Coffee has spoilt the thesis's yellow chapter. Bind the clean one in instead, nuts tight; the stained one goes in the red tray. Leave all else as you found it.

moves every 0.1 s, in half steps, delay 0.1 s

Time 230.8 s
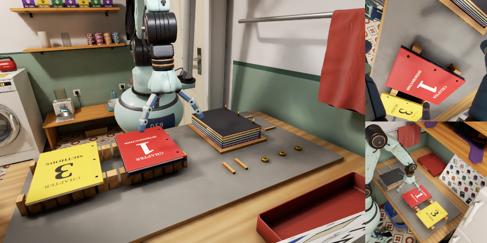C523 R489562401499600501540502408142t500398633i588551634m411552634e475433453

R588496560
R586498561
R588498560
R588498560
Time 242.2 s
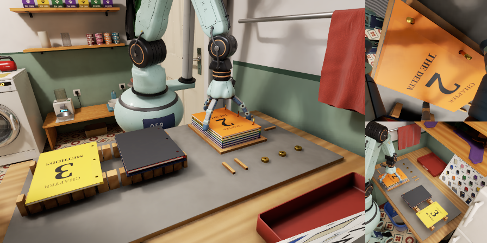C523 R532578429499600502540503408142t500401636i587550635m414549635e497439451

Rt500503501i497499501m503499501
Rt500501500i491496504m509496504
Rt500507502i483491508m516491507
Rt500513505i477487510m523487510
Rt500513504
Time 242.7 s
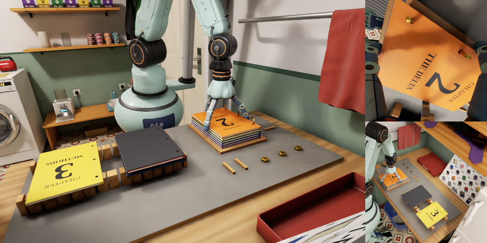C523 R532577429499600502540502408142t500412643i581545640m419545640e497439451

Ri478490509m523490509
hold
Rt500511504
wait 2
R500494500
R500486500
R502476499500498500500
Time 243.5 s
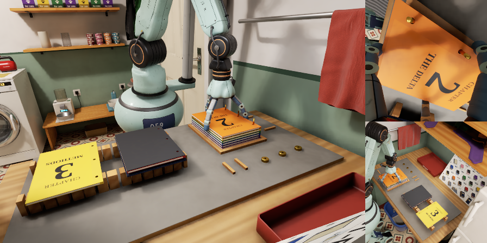C523 R532577429499600502540502408142t500413643i581545640m420544640e496439451

R502466499
R500460500
R500462500
R500476500
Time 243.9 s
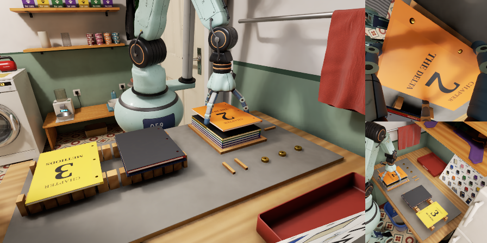C523 R532570429499600502541502409142t500413643i581545640m420544640e492436455

Ri477491509m523491509
hold
hold
R483496490
